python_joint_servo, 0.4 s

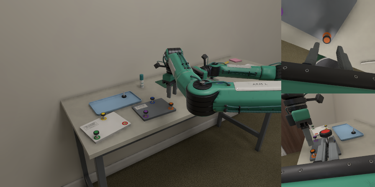R joints 65 -3 -65 47 -37 36 -89, 750 245 147, 17 99 -1, 99 -17 0, 5. L joints 80 49 -75 78 82 -95 -136, 683 385 100, 0 0 -100, 27 -96 0, 41. Torso joints 561. Camera -41 1001 590, 77 -45 -46, -52 -85 -3
right.servo_j([1.135, -0.057, -1.130, 0.819, -0.651, 0.631, -1.552])
right.gripper.move(0.005)
left.servo_j([1.398, 0.856, -1.313, 1.368, 1.433, -1.665, -2.380])
left.gripper.move(0.041)
torso.move(0.561)

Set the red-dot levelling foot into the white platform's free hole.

right.servo_j([1.135, -0.057, -1.130, 0.818, -0.651, 0.632, -1.552])
right.gripper.move(0.004)
left.servo_j([1.534, 0.764, -1.279, 1.302, 1.472, -1.812, -1.964])
